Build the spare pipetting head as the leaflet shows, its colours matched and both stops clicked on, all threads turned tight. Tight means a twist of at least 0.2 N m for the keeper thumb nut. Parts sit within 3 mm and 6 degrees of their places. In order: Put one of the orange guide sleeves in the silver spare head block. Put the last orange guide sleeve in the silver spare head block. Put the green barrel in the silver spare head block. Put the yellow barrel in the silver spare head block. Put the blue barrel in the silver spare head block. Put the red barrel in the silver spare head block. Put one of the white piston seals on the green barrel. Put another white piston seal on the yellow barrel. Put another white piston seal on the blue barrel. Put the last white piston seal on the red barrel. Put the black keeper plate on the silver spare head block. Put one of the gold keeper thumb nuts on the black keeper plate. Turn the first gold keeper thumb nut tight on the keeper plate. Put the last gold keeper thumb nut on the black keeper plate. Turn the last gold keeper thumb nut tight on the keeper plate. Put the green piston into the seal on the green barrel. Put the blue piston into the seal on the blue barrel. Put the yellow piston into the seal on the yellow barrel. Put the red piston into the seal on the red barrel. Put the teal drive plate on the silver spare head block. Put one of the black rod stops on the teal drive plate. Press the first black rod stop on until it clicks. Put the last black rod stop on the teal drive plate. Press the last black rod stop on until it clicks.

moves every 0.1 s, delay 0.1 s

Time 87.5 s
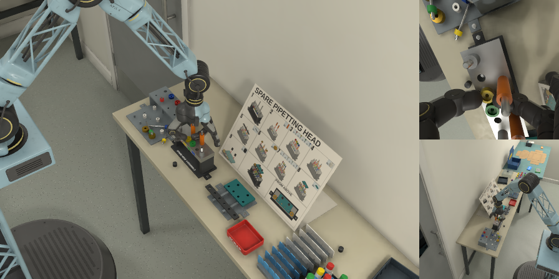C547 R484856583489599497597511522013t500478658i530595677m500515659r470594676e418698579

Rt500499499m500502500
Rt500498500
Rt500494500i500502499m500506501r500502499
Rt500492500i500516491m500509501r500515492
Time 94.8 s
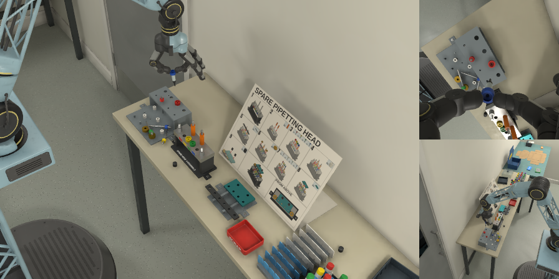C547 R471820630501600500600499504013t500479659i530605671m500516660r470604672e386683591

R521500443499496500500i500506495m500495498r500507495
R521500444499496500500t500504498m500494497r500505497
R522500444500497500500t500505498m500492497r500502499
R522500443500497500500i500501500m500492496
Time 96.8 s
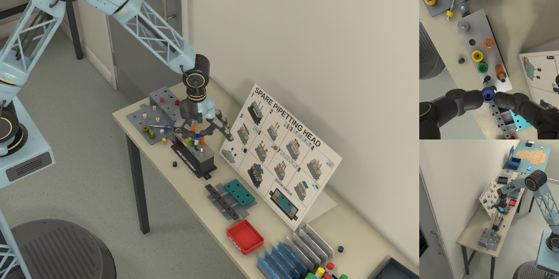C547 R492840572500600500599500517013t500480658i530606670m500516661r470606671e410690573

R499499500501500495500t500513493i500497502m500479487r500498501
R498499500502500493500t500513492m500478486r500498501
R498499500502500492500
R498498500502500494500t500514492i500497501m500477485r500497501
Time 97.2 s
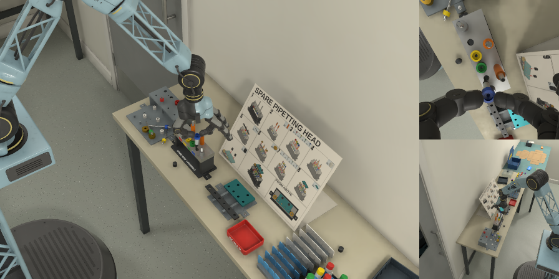C547 R492840572506600501598494517013t500480658i530603672m500517661r470603672e407688572

R499499500501500496500
Rt500515491i500497502m500475484r500497502
R499500500
Rt500516491i500497501m500474483r500497502
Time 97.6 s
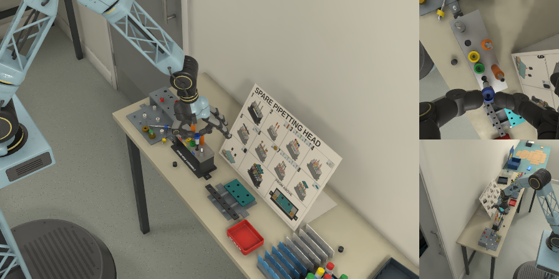C547 R491840572512599503598487517013t500480658i530600673m500516661r470600673e405686570

hold
R500501500t500517490i500497501m500473482r500497501
R500503500
R500506500500499501500i500498501m500472481r500498501
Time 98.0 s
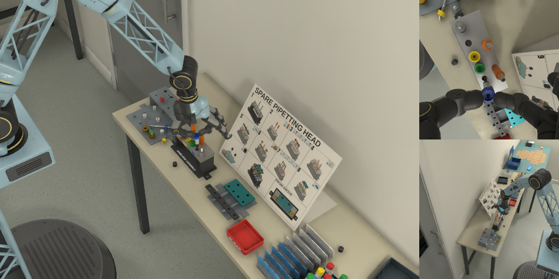C547 R491840572512599503598487517013t500480658i530597675m500516661r470597675e405685570

R500508500
R501510500
R500516500
R500523500
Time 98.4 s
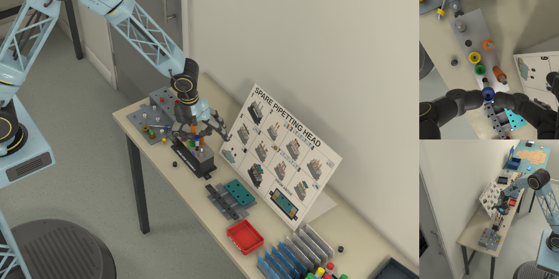C547 R491843572511599503598488518013t500480658i530595676m500516661r470596676e407687570

R500526499
R500525499
R500518500
R500512500
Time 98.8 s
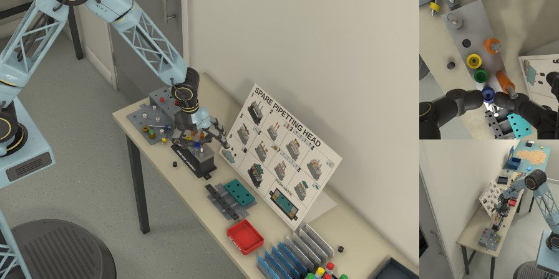C547 R491852572511599503598488518013t500480658i530595676m500516661r470596676e413691571

R500505500
hold
hold
Rt500513493m500478487r500499500
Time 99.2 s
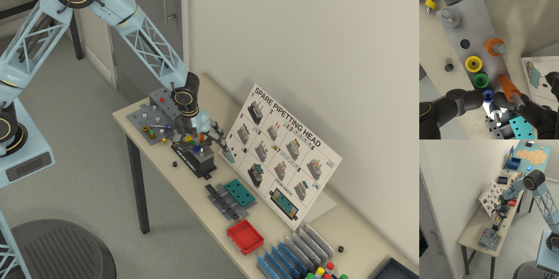C547 R491855572511599503598488518013t500480658i530595676m500517661r470596676e415693571

Rt500504498m500492496
R500500500t500499500m500500501r500501500
Rm500501500r500501500
Rt500499500
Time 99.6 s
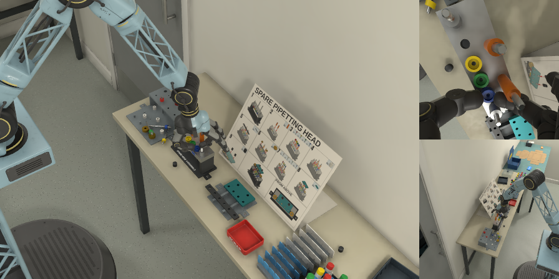C547 R491855572512599503598488518013t500480658i530595676m500516661r470596676e415693571

R500499500t500498500m500502500
R500492500t500496500m500504500
R500483500t500493500i500510495m500507500r500509495
R500469500i500519489m500507499r500517490
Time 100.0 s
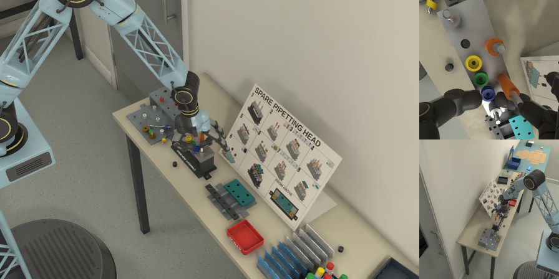C547 R491853572512599503598488518019t500477658i530595676m500519661r470596676e414692571

R499460503t500497500i500520488r500519489
R494462519500499501500i500515490m500502499r500518488
R488474537499498502500i500510493r500513490
R484489551499498503500i500508494r500509493
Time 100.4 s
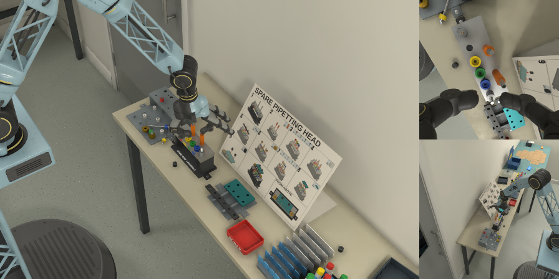C547 R490839576511599503598488519028t500473658i530616663m500525660r470617663e405686571

R482497555499498503500i500506495e487502530
R481500556499498504500i500505496r500503497e489504531
R481500557499498503500r500501499e490505529
R481500557499498503500
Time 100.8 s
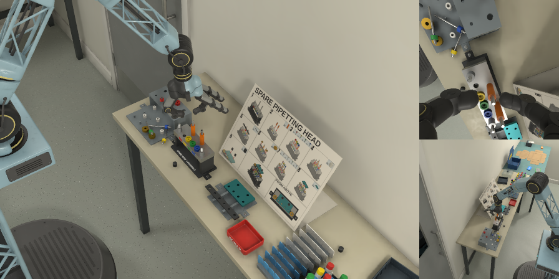C547 R483837598507600502597493521028t500473658i530624657m500525660r470624658e399686581

R481500556499498503500
R482500557499498503500
R482502556499497503500
R483510551500498503500
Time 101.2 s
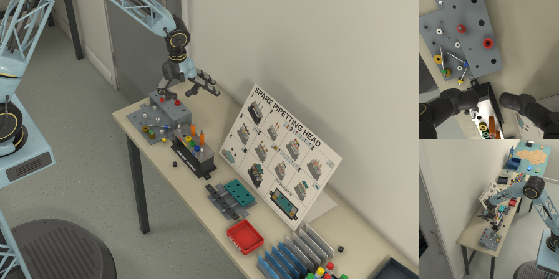C547 R476838621503600500597497524028t500473658i530625657m500525660r470625657e396688592

R485520543500498503500
R492536526
R497545510
R500541500
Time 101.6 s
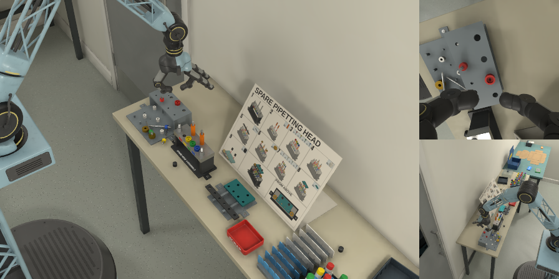C547 R472847635500600499596500526028t500473658i530625657m500525660r470625657e397694602

R501528499
R500513499
hold
R500500500
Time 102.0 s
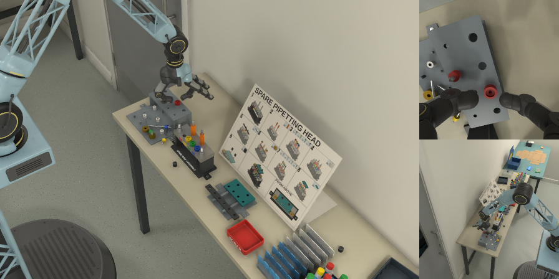C547 R471858635500600500596500526028t500473658i530625657m500525660r470625657e403700606

hold
hold
R501504500
R502509499
R502512500
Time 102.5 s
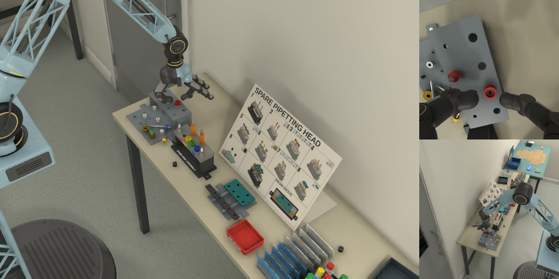C547 R472858635500600500596500526028t500473658i530625657m500525660r470625657e403700606

R501510500
R500505500
R500502499
hold
